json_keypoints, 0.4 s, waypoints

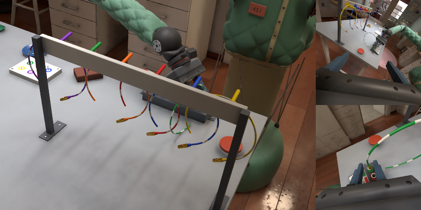R 682 -73 846, 28 74 -61, 94 -35 0, 30. L 698 307 1022, 17 -91 -37, -95 -25 18, 110. Camera 1531 102 1494, -73 -27 -62, -40 91 8
{"right": {"points": [649.1, -161.8, 919.0, 658.9, -64.3, 845.4, 705.5, -81.6, 845.6]}, "left": {"points": [677.3, 416.5, 1065.6, 636.6, 290.3, 1033.5, 760.1, 323.3, 1010.0]}}

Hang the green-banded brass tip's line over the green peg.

{"right": {"points": [648.9, -160.3, 919.0, 673.8, -68.2, 845.6, 692.5, -75.3, 845.8]}, "left": {"points": [677.2, 417.1, 1065.6, 636.4, 290.9, 1033.4, 760.0, 323.9, 1010.0]}}
